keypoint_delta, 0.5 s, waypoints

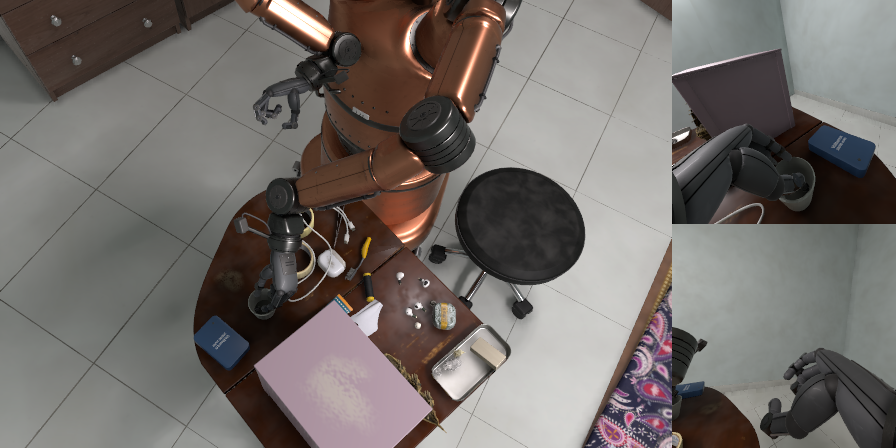R -89 928 690, -19 57 -80, -94 -35 -2, 18, tips 13 18 90, 14 61 91, 5 36 62, -9 34 55. L -103 1048 369, -51 81 -29, -48 1 88, 11, tips 13 -23 105, 13 -56 105, 6 -36 62, -8 -34 55. Camera 1111, 3 89 46, 100 -4 0

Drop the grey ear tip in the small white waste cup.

R500500500504502500496498500t500499500i500501500m500500500r500500500 L517443519490500518510500482t500514500i500486500m500500500r500500500
